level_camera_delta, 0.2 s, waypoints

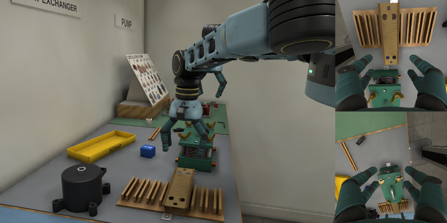R 168 163 946, 0 100 -1, 92 0 -39, 58, tips 18 -37 131, 19 37 131, -19 37 131, -19 -36 131. L 53 256 620, 0 100 0, -97 0 24, 77, tips 19 46 132, 19 -47 132, -19 -46 131, -19 47 132. Base. Camera 374, 1 25 97, 100 -3 0

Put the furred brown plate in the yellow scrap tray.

R500495518501478501499t500500500i500500500m500500500r500499500 L500540496500496500501t500500500i500500500m500500500r500500500 B500500500
